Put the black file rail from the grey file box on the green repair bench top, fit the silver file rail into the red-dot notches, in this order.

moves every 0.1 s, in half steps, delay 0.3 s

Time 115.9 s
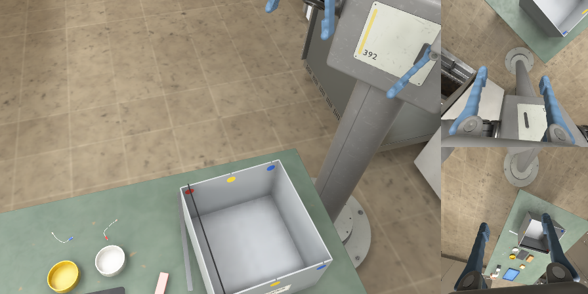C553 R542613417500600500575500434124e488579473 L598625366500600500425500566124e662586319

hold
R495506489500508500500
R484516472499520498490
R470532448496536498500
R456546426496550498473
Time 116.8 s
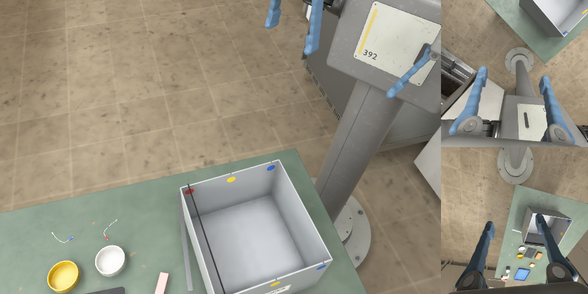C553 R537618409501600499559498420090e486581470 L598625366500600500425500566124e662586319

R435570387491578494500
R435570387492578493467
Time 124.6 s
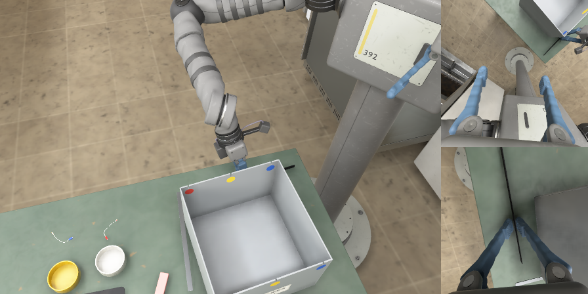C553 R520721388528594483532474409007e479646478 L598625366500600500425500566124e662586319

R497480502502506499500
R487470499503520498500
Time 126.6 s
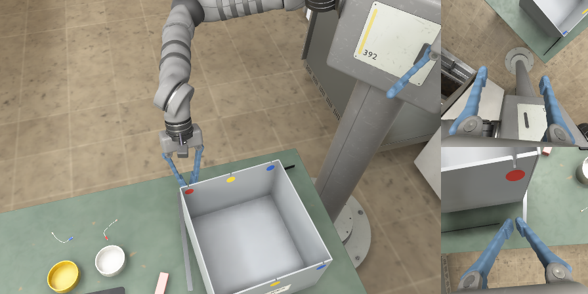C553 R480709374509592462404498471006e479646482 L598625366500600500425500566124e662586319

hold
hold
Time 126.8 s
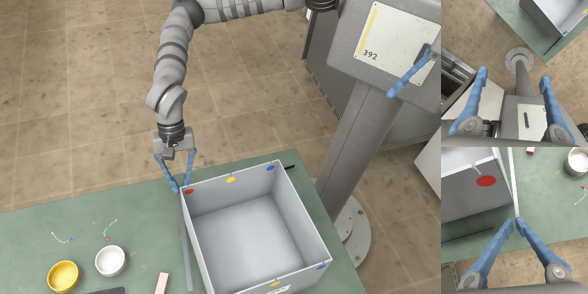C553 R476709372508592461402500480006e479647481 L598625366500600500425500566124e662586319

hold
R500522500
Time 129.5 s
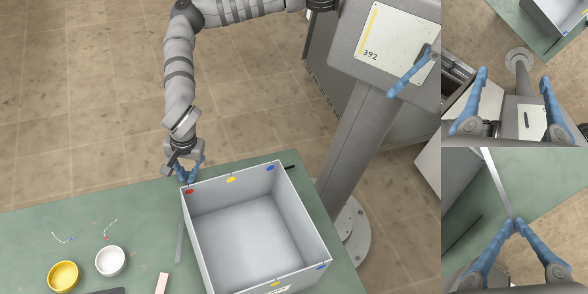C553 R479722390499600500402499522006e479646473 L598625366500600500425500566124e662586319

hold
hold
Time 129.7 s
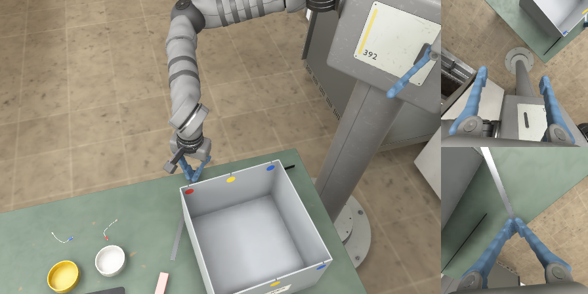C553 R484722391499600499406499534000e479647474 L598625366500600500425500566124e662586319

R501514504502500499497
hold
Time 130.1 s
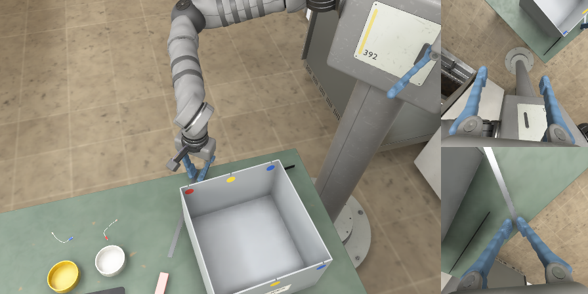C553 R486722392499600500408499539010e479648475 L598625366500600500425500566124e662586319

hold
hold
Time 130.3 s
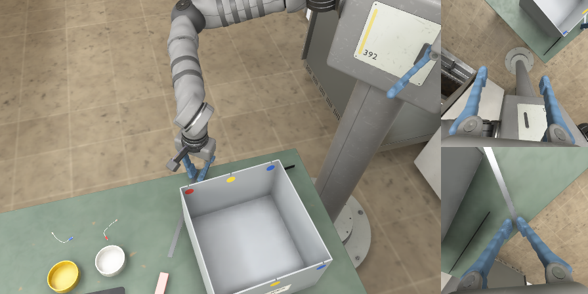C553 R486722392499600500408499539011e479648474 L598625366500600500425500566124e662586319

R502512503
hold
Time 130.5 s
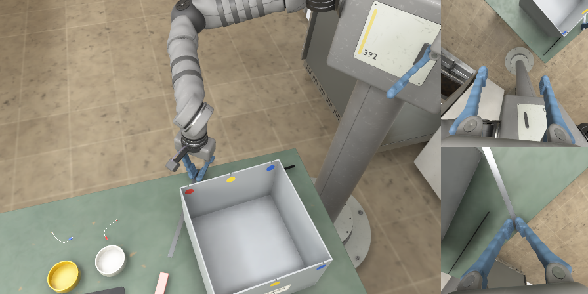C553 R486722392499600500408499539005e479648475 L598625366500600500425500566124e662586319

hold
R502500503
R501488502499500498500
R500478493490498500500
R495470479478494504500
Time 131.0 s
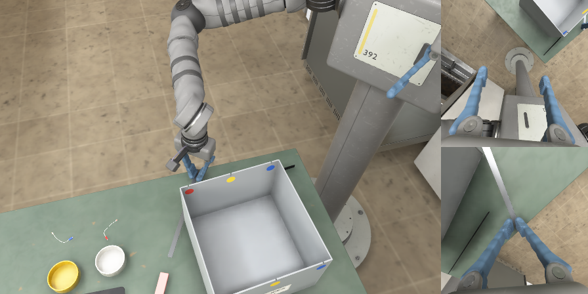C553 R486722392499600500408499539005e479648475 L598625366500600500425500566124e662586319

R491472460466490508500
R484478445457486512500
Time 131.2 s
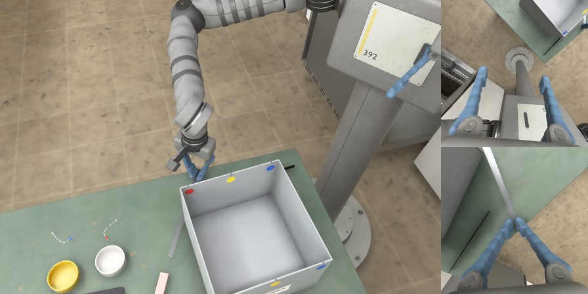C553 R486721392499600500408500539005e479648475 L598625366500600500425500566124e662586319

R479482431449484515500
R479488424446482517500
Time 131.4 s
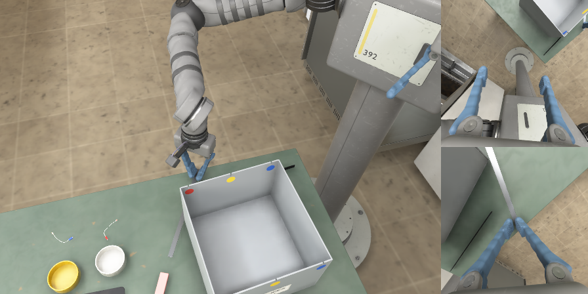C553 R486719390498600493407501537005e479647477 L598625366500600500425500566124e662586319

R479492424447484519500
R481498427451484518500
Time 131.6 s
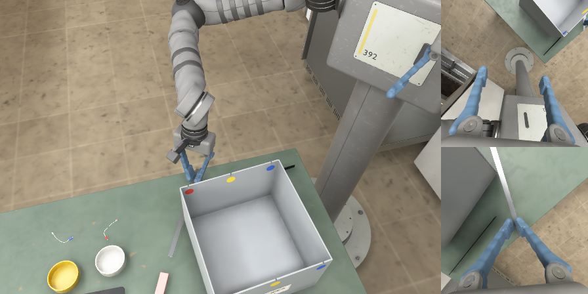C553 R485717387496599485406502535005e479648480 L598625366500600500425500566124e662586319

R484508437462488513500
R485516449474494509500
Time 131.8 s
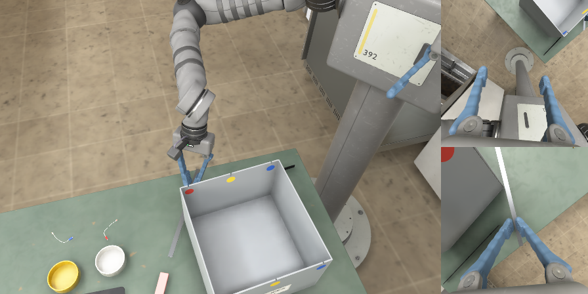C553 R482716379492594467404502528005e480650483 L598625366500600500425500566124e662586319

R491520467
R494520482
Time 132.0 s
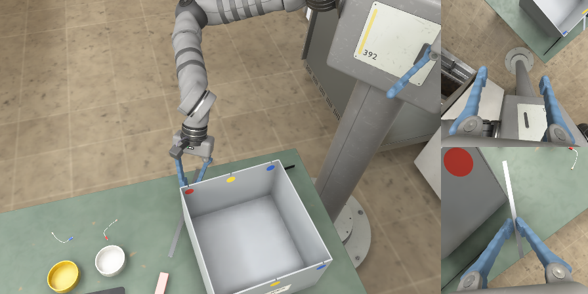C553 R481716373489588454403501524005e481652486 L598625366500600500425500566124e662586319

R497520492
R498520501
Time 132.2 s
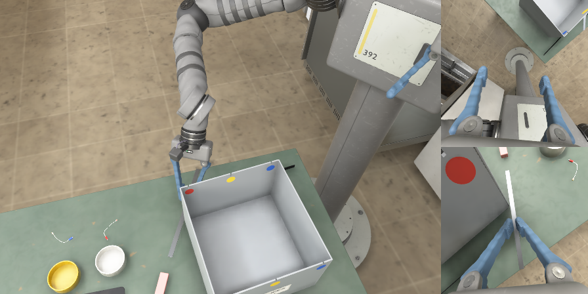C553 R480717370489586449403500522005e482654486 L598625366500600500425500566124e662586319

R503514520
R505508541
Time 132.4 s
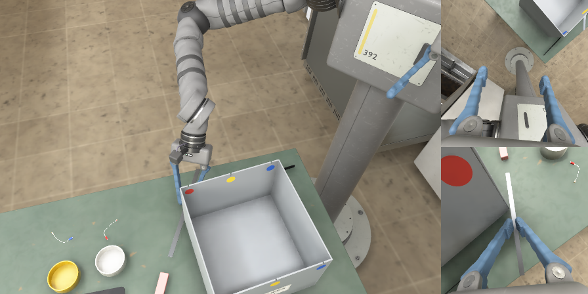C553 R479719368488584447403500522005e482656485 L598625366500600500425500566124e662586319

R506508560
R508506569
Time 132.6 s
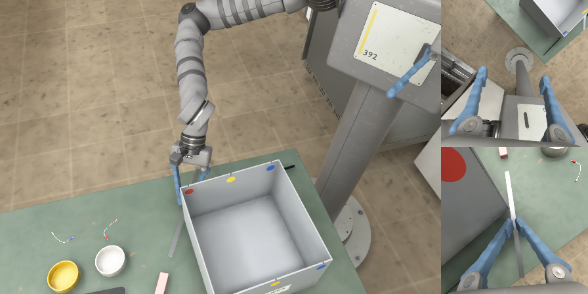C553 R479720368488584447403500522005e483657485 L598625366500600500425500566124e662586319

R509506573
R509506573
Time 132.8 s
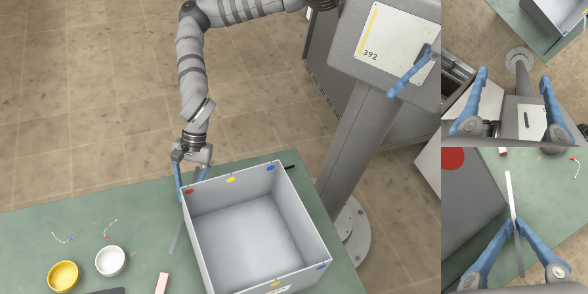C553 R480720371488584447403500522005e483656488 L598625366500600500425500566124e662586319

R507506571
R507506564
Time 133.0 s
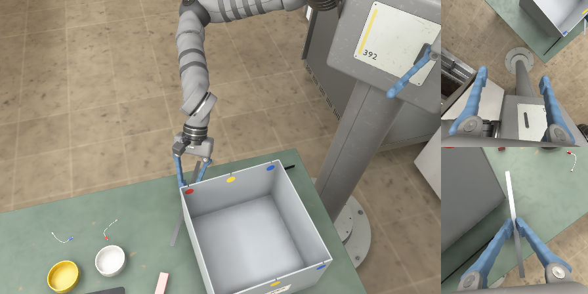C553 R480720377488583446403500522005e483655493 L598625366500600500425500566124e662586319

R505506548
R504506529
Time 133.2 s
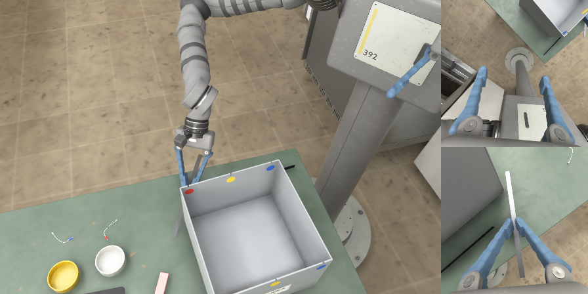C553 R481720382487583446403500522005e484653498 L598625366500600500425500566124e662586319

hold
hold
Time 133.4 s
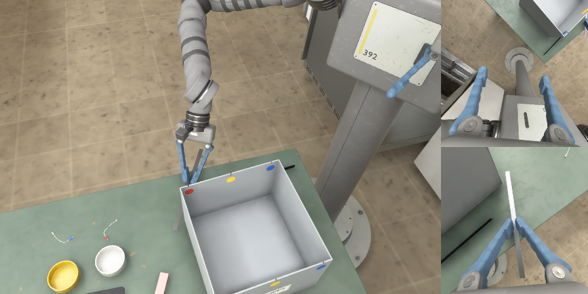C553 R481720387487583446403500522005e484651503 L598625366500600500425500566124e662586319

hold
hold
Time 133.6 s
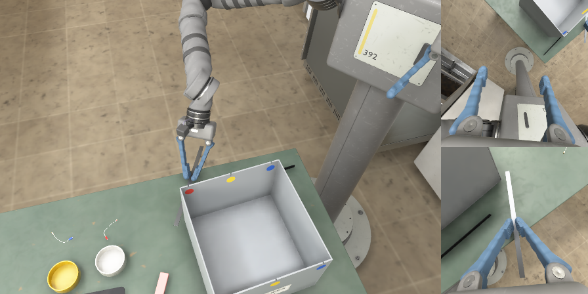C553 R482720389488583446403500522005e485649506 L598625366500600500425500566124e662586319

R501496504502500499514
R501486504
R502478506503498490500
R501476509503494480500
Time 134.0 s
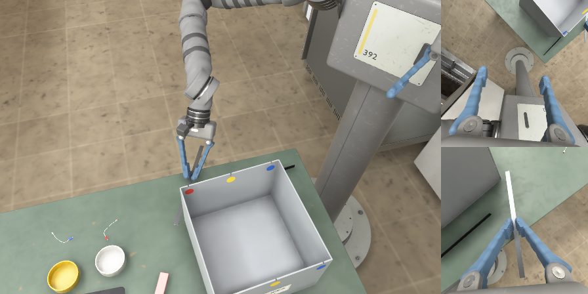C553 R482720389488584446403500522005e485649506 L598625366500600500425500566124e662586319

R500482517505492462500
R497488527504488448500
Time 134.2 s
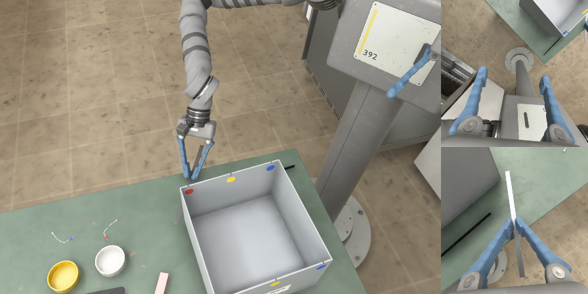C553 R482720390488584447403500522008e485648506 L598625366500600500425500566124e662586319

R496492532505488435500
R495494534504486428500
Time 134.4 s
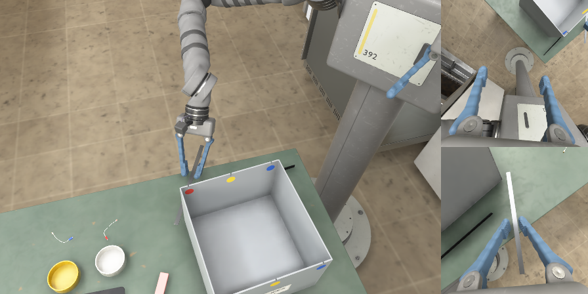C553 R482718390492585447402504521020e484647507 L598625366500600500425500566124e662586319

R496498535503486423500
R496498535502484422500
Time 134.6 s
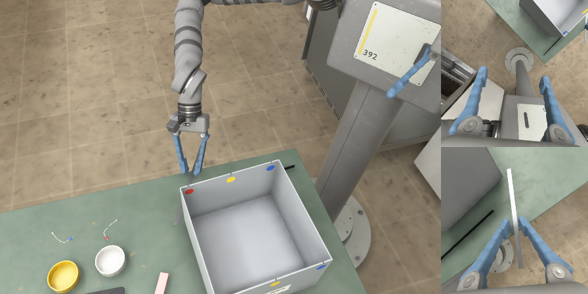C553 R482717393504586449403516519020e484645508 L598625366500600500425500566124e662586319

R497500537502484422500
R497502537502484422500
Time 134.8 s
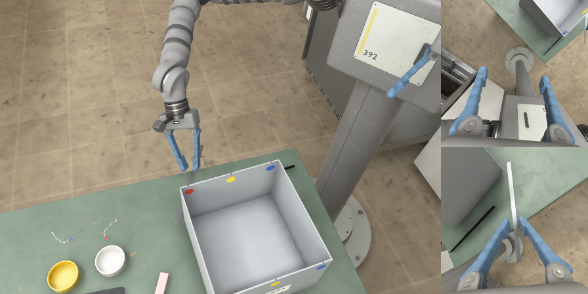C553 R481717396522584451407534516020e484645507 L598625366500600500425500566124e662586319

R499506536503484423500
R500510534502484424500
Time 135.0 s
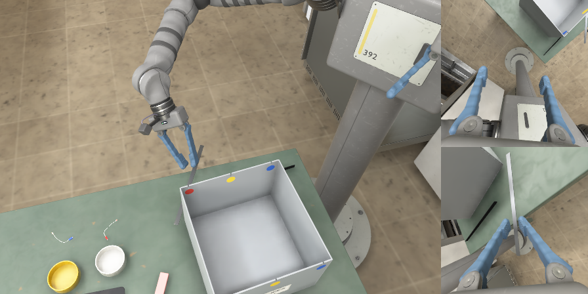C553 R481717399542578454416553513020e484647504 L598625366500600500425500566124e662586319

R507512530502484432500
R511512522502486442500
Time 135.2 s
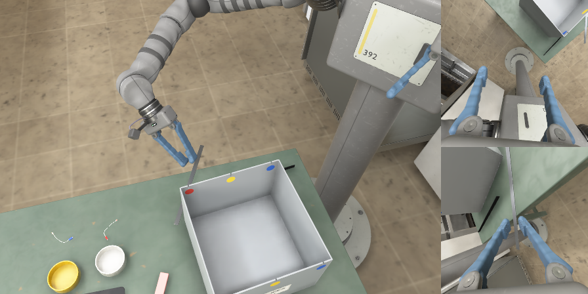C553 R480718402560567457429570511020e483651499 L598625366500600500425500566124e662586319

R520512510503492460500
R527512503
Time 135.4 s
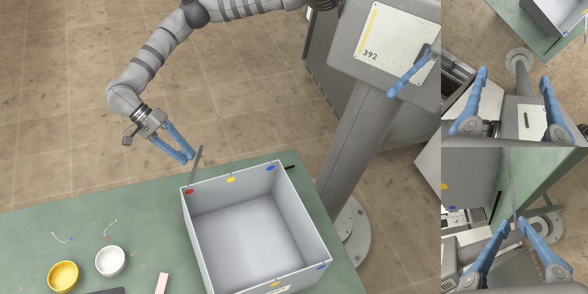C553 R480718405575553460446584508020e483655490 L598625366500600500425500566124e662586319

R530514498
R532514496502498499500
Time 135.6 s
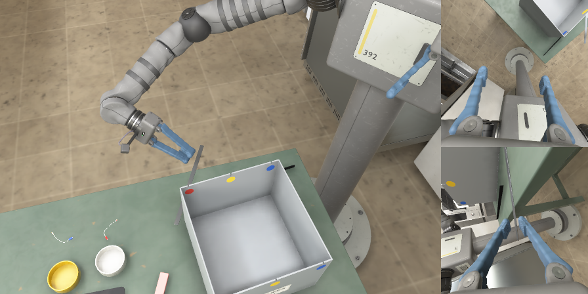C553 R481719407585538463461592506020e483660480 L598625366500600500425500566124e662586319

R524510495
R513506498500498500480
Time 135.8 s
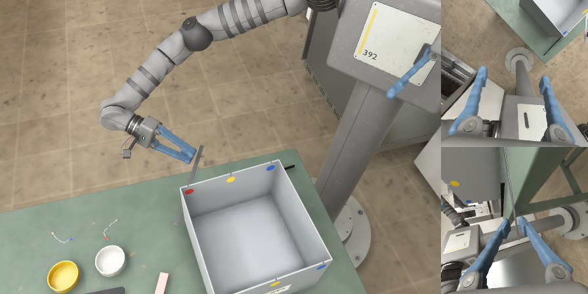C553 R483720407588531464469595507020e484662476 L598625366500600500425500566124e662586319

hold
hold
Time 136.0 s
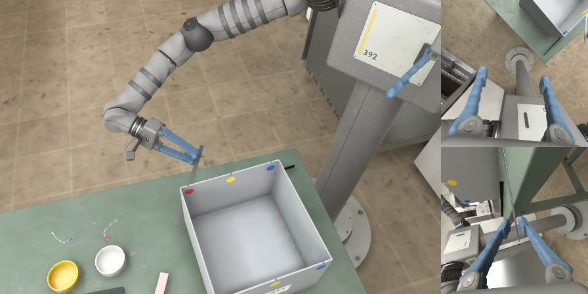C553 R485721407589530465470595507020e485663477 L598625366500600500425500566124e662586319

hold
hold
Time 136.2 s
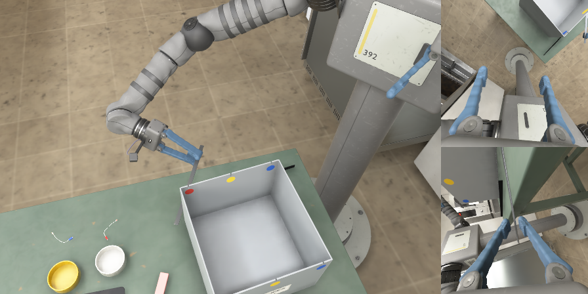C553 R487722407589531465470595507020e485663477 L598625366500600500425500566124e662586319

hold
hold
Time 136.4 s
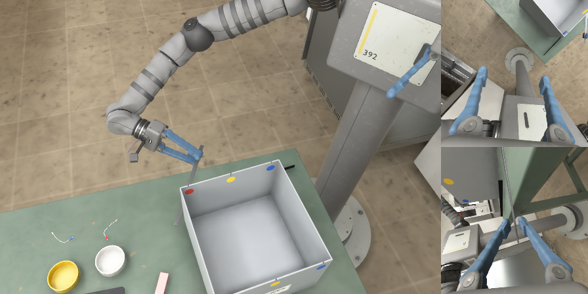C553 R487722407589530466470595507019e485663477 L598625366500600500425500566124e662586319

hold
R500484503500500503500
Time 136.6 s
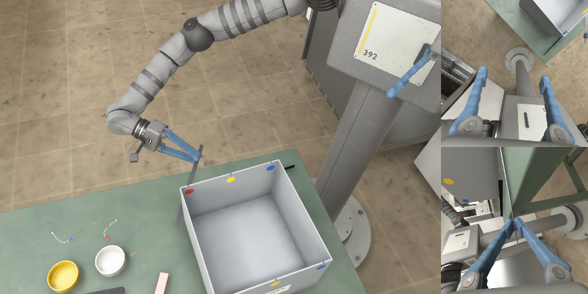C553 R487722407589530466470595507000e485663477 L598625366500600500425500566124e662586319

R498466507499500506500
R491442519498498514500
R484424532496496525500
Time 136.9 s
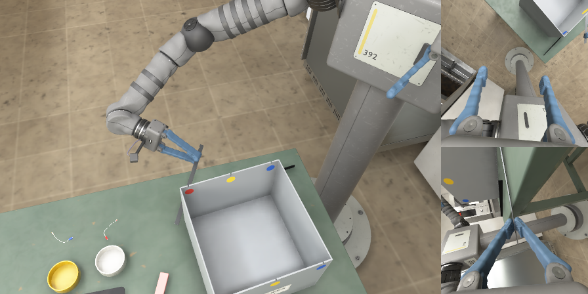C553 R487722407589530466470595507000e485663477 L598625366500600500425500566124e662586319

R476406545493494535500
R472392550492492543500
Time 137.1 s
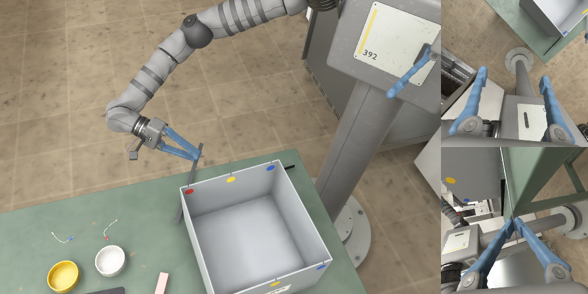C553 R487719407588532466468595507000e484662479 L598625366500600500425500566124e662586319

R472380543491490546500
R475374523493488548500
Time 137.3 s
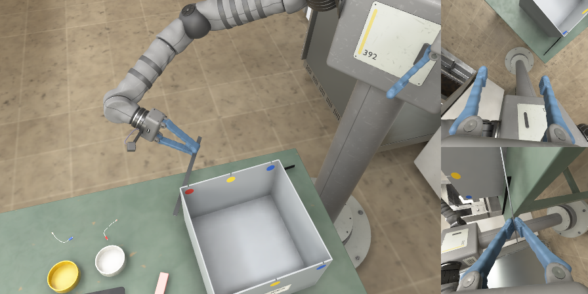C553 R485713410586538467461592505000e483658485 L598625366500600500425500566124e662586319

R482378486495488548500
R492388449495486548500
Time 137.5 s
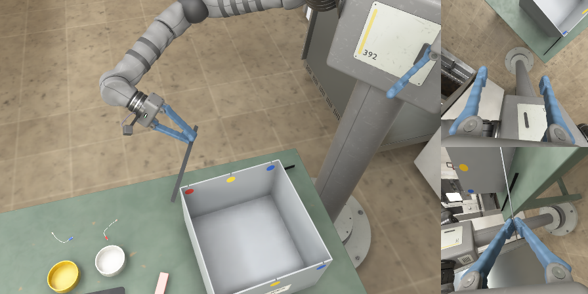C553 R483704414581548467450586502000e482651494 L598625366500600500425500566124e662586319

R502406414495484548500
R508420393495484548500
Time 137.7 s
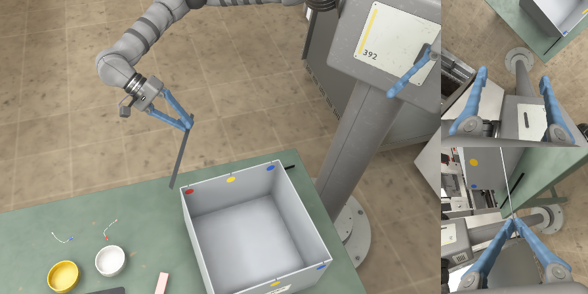C553 R481694416575558469438579499000e482643501 L598625366500600500425500566124e662586319

R510434379497484547500
R513444372497484547500
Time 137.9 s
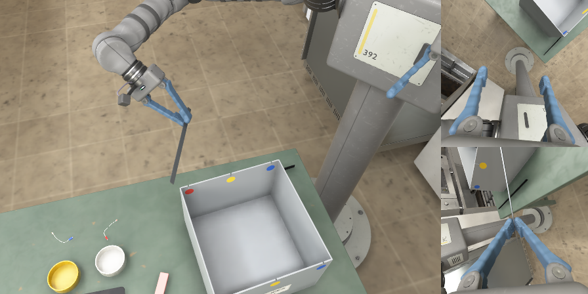C553 R480687413569566471431572497000e481639502 L598625366500600500425500566124e662586319

R515454368497482547500
R518460365500482547500
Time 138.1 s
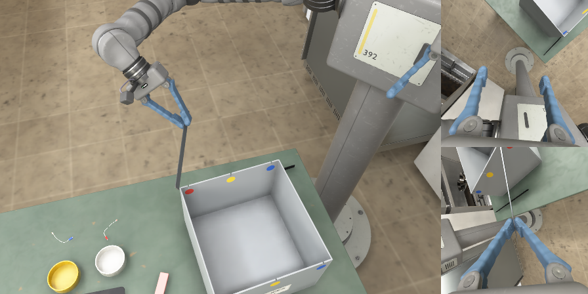C553 R481679403559576474420559491000e479637497 L598625366500600500425500566124e662586319

R518462365500482547500
R517464364503482548500
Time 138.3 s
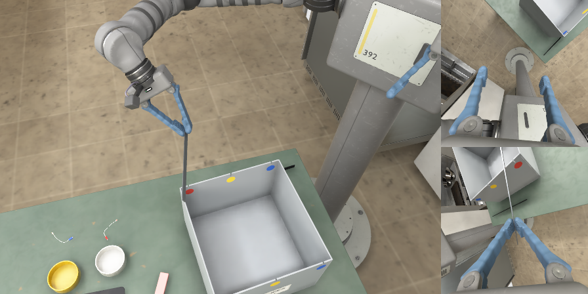C553 R482675395552582475415551489000e477635488 L598625366500600500425500566124e662586319

R517466364503480548500
R518470365504480546500
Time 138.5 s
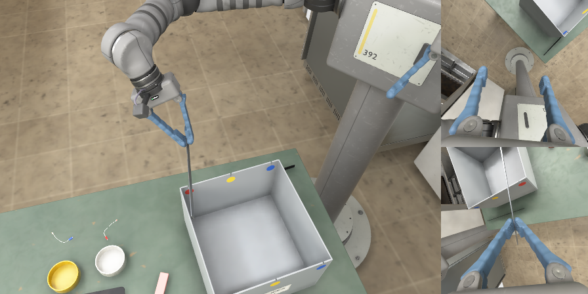C553 R483671381540589479409537483000e476633477 L598625366500600500425500566124e662586319

R517484377505482544500
R513502396504484536500
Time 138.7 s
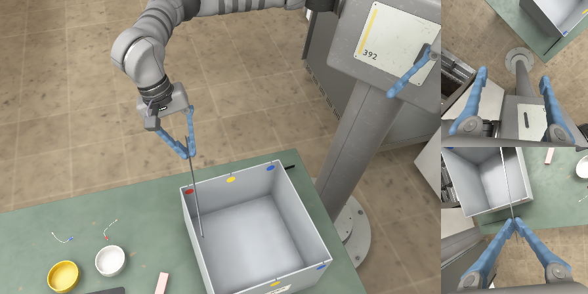C553 R485669373532593481406528479000e477629466 L598625366500600500425500566124e662586319

R508522433503490525500
R504538465501494514500
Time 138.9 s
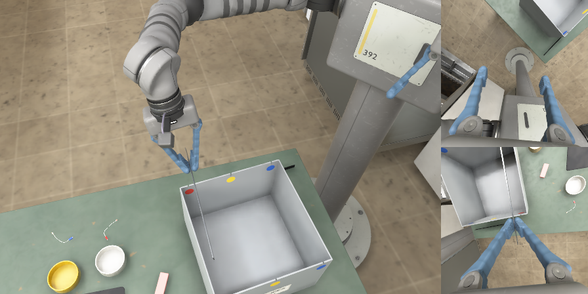C553 R486667362521596484405516474000e479624453 L598625366500600500425500566124e662586319

R501542487
R500538497
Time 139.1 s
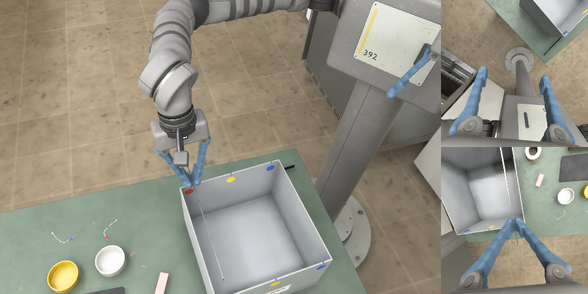C553 R488666351509599487405504469000e482620443 L598625366500600500425500566124e662586319

R500526500
R500516500
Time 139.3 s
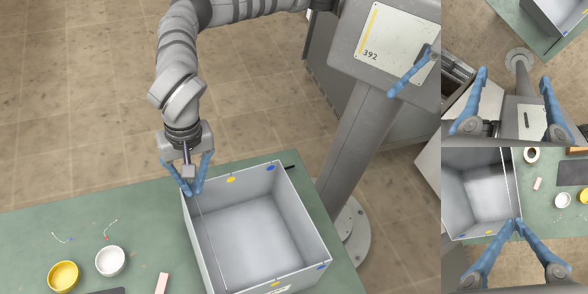C553 R488669348505599487405500467000e484620439 L598625366500600500425500566124e662586319

hold
R500502500
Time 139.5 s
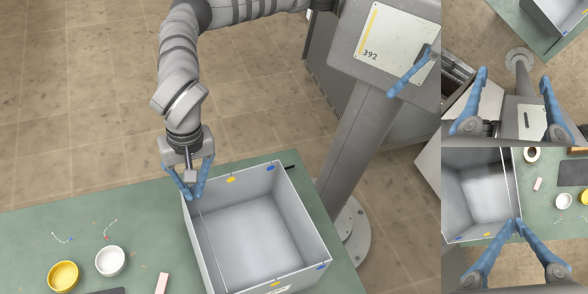C553 R488672348504599487406500467000e484622439 L598625366500600500425500566124e662586319

hold
hold
